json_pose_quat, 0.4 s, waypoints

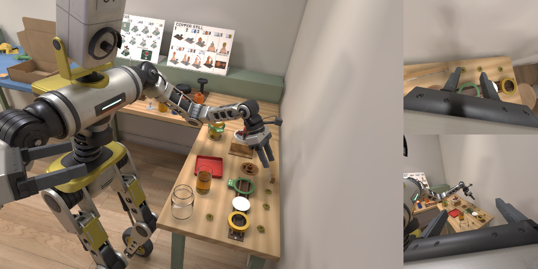R 258 -247 415, 44 89 -7, 88 -42 23, 110. L 558 294 157, 59 -13 -80, -11 -99 7, 44. Base. Camera 616 -461 735, -34 75 -57, 88 46 9
{"right": {"position": [0.258, -0.247, 0.415], "rotation": [0.289, -0.573, -0.455, -0.618], "gripper": 0.110}, "left": {"position": [0.558, 0.294, 0.157], "rotation": [0.053, 0.948, -0.043, 0.312], "gripper": 0.044}, "base": [0.000, 0.000, 0.000]}

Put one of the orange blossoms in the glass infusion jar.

{"left": {"position": [0.568, 0.298, 0.058], "rotation": [-0.007, 0.978, 0.031, 0.206]}}
